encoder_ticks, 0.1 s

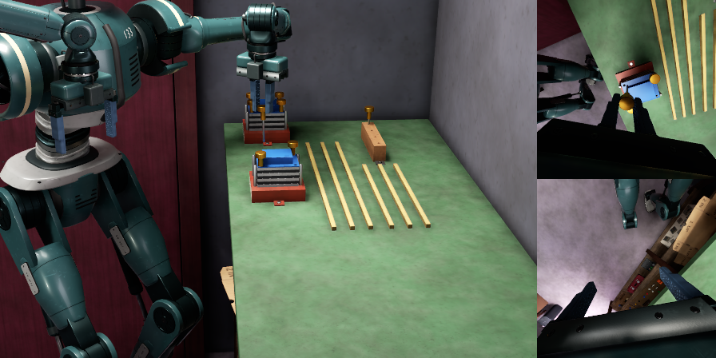R joints -20 133 42 134 -51 72 -118, 291 -198 1051, 0 0 -100, 0 100 0, 110. L joints 80 75 -62 133 -80 105 161, 317 288 1000, 0 1 -100, 98 21 1, 23. Torso joints 359. Base. Camera 1562 -1133 1623, -60 70 -39, 76 65 0
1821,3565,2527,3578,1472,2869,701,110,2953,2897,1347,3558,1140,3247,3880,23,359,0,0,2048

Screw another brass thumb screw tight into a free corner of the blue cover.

1822,3565,2528,3577,1474,2871,701,110,2930,2880,1329,3572,1114,3223,3886,11,359,0,0,2048
